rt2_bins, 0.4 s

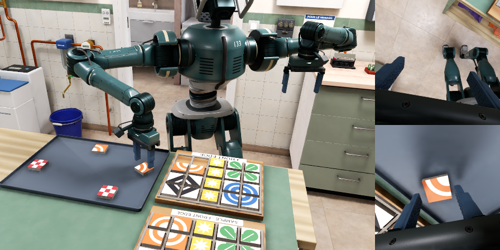R 360 -349 45, 0 -1 -100, -85 -53 0, 58. L 320 241 244, 0 1 -100, -22 -98 0, 110. Base. Camera 1247 -456 640, -85 25 -46, 26 96 3

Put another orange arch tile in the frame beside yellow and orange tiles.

0 128 128 112 128 128 128 121 128 128 128 128 128 128 0 128 128 128
